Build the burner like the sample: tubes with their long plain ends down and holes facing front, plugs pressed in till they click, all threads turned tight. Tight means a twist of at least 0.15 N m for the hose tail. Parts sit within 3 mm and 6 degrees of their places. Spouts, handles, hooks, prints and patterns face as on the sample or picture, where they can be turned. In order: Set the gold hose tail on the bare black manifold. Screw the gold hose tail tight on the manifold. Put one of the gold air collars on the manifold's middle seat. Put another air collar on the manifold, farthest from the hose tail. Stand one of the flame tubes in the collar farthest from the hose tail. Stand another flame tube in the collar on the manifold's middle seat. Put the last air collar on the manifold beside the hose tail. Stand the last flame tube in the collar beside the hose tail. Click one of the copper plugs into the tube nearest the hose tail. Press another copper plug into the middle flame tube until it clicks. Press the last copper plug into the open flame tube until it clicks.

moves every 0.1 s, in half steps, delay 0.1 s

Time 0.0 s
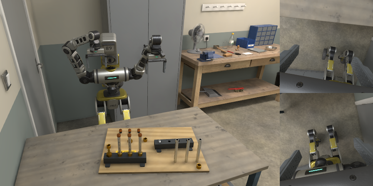C526 R421614596500600500402500479110e365588631 L522618579500600500402500479110e514598642

hold
R500496500 L500496500
R500486500e500486500 L500486500e500486500
R500474500e500472500 L500474500e501470503
R500462500e500460500 L500462500e500460500
R500452500e503458499 L500452500e496460494
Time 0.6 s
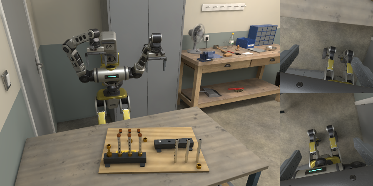C526 R421610596500600500402500479110e365585631 L522614579500600500402500479110e514595642

R500448500e504456500 L500448500e493456495
R500452500e503456499 L500450500e496454499
R500452500e502456501 L500452500e497454501
R500454500e500456500 L500454500e500454500
R500454500e500456500 L500454500e499456502
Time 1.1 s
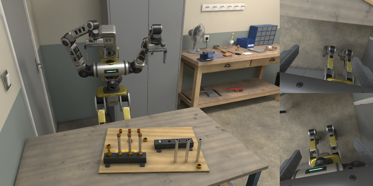C526 R421596596500600500402500479110e365573631 L522601579500600499402500479110e513583641

R500458500e500456500 L500456500e500456500
R500456500e500456500 L501456498e500456500
R500454500e500456500 L501454498e500456500
R500454500e500454500 L500454500e500454500
R500456500e500454500 L500454500e499454502
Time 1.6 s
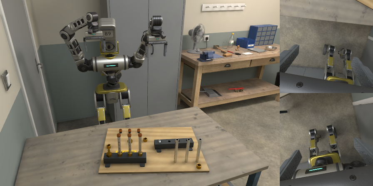C526 R421584596500600500402500479110e365561631 L522589579500600499402500479110e513571641

R500460500e497456501 L500460500e506456502
R500470500e495458502 L500470500e510458508
R500484500e496474500 L500484500e508474507
L500494500
hold
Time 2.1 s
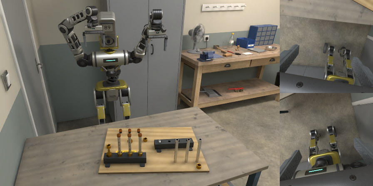C526 R421577596500600500402500479110e364550631 L522581579500600500402500479110e514560642

hold
hold
hold
B505500500
B515500500
B527500500
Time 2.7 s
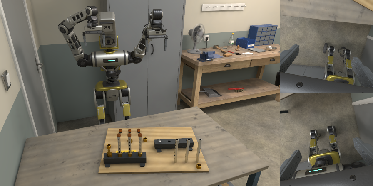C526 R421576596500600500402500479110e365550630 L522581579500600500402500479110e515560642

B538500500
B546500500
B554500500
B560500500
B565500500
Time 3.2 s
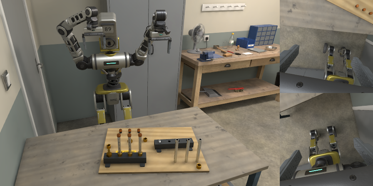C526 R425576576500600500402500479110e369550610 L526581559500600499402500479110e519560622

B567500499
B568500499
B567500500
B565500500
B560500500
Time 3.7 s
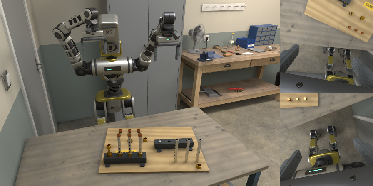C526 R433577540500600500402500479110e376550575 L534581523500600500402500479110e526560586

B553500500
B545500500
B537500500
B527500500
B516500500
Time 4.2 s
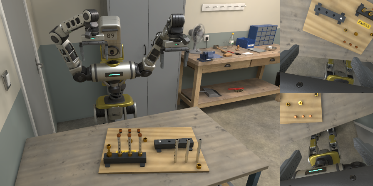C526 R438577514500600500402500479110e382550549 L539581496500600500402500479110e532560560

B505500498
B500500488
B499500471
R498500499 B500500454
L498502495 B500500442
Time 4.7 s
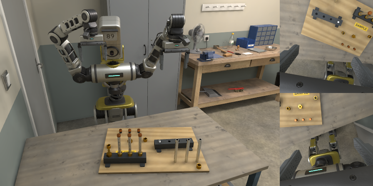C526 R436576511500600500401500483110e381550548 L536581490500600499401500483110e531560553

R497500501 L496500499 B501500435
B501500433
B500500436
B500500445
B500500459
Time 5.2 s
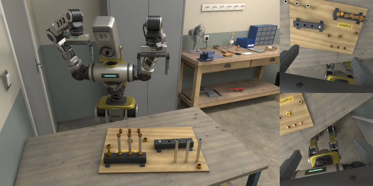C526 R416577516500600500400500506110e372550565 L509581472500600500400500506110e519560535

B500500477
L504500500
R503500499
hold
hold
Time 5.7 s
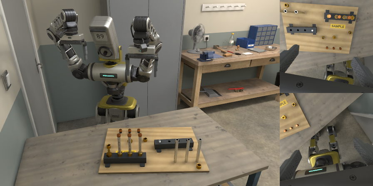C526 R410577519500600500401500514110e369550571 L499581468500600500401500514110e514560529

L500500500
hold
hold
hold
L497512503500490500500
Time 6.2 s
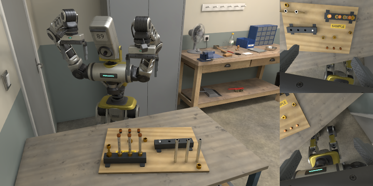C526 R411577518500600500401500514110e370550571 L500581468500600500401500514110e514560530

L496528505500476500500e531500510
L493554508500454500500e553506512
L489580511500434500460e567514511
L485598516500420500460e573524505
L483606517500410500460e571538495
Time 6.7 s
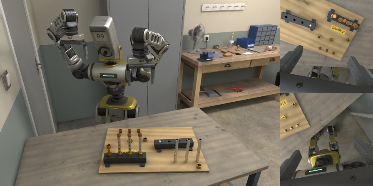C526 R411577518500600500401500514110e370550571 L498594470500600500403500476080e524561532

L483610517500408500470e563546488
L483610517500406500500e553550484
L482610519499406502500e546552481
L482610519499406502500e538554479
L484610519502408501500e530554477
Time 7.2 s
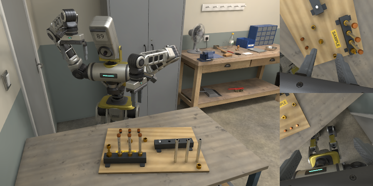C526 R410577518500600500401500514110e369550571 L493624474500600499454500411040e540573529

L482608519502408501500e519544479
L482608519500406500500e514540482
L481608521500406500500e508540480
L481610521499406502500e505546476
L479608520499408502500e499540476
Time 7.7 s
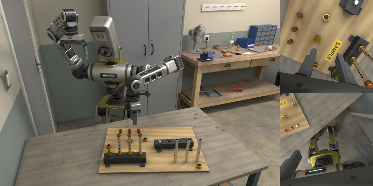C526 R410577519500600500401500514110e370550571 L488653480500600500536500407040e544585523

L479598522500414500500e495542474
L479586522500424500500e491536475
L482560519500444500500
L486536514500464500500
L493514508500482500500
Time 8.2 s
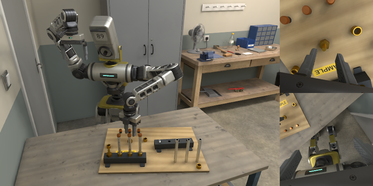C526 R411577518500600500401500514110e369550571 L483675485500600500585500448040e543595517

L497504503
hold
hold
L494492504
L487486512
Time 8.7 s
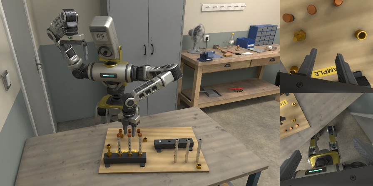C526 R410577518500600500401500514110e369550571 L482676486500600500588500452040e542595516

L468490528498502499500
L455500538
L458506535500502500500
L472508523
L487506512
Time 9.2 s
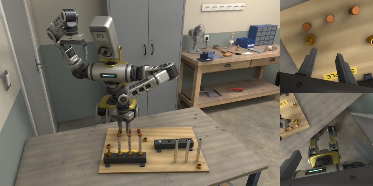C526 R410577518500600500401500514110e369550571 L473675493500600500587500451040e537593514

hold
hold
hold
L497494503
L491488507
L478492517
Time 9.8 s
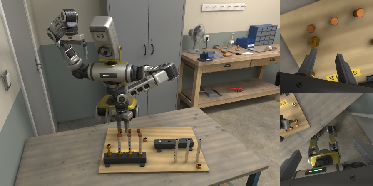C526 R411577518500600500401500514110e369550571 L472675494500600500587500451040e536593513

L468502526
L472510523
L481510516500498500500
L491506507
L497502503
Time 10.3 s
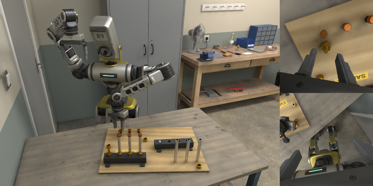C526 R410577518500600500401500514110e369550571 L466676499500600500588500452040e531592511

hold
hold
L501522498
L501544498e491514490
L501552498
L500546500
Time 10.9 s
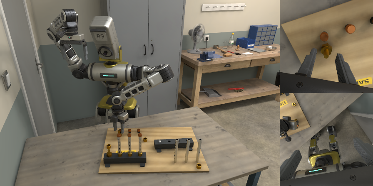C526 R411577518500600500401500514110e369550571 L466682499500600500588500452040e529594510

L499534502
L500522500
hold
hold
hold
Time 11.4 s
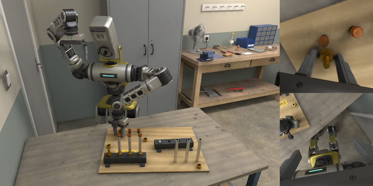C526 R410577518500600500401500514110e370550571 L466688499500600500588500452040e528597508

L500500500500500500460
hold
hold
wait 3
L505486498500490500500
L516472493500478500500
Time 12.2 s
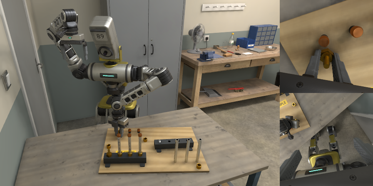C526 R410577518500600500401500514110e370550571 L465688499500600500588500452024e528597508

L539456483499458502500
L565448472500440500500
L588448461500426500500e585502551
L601452456500420500500e590522555
L609458452501416498500e583526556
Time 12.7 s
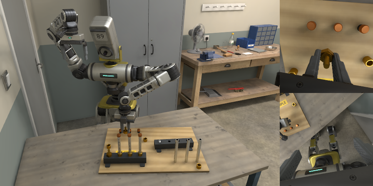C526 R410577519500600500401500514110e370550571 L478677494500600499600500493024e541594516

L610462451501416498500
L610468451501416498500
L609472452501416498500e545524543
L604476455499422497500
L593482459499432497500
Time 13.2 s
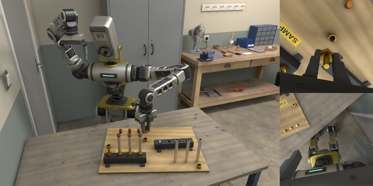C526 R410577518500600500401500514110e369550571 L507667481500600500576500565024e559601530

L568488469498450499500
L541496482500468500500
L519500490
hold
hold
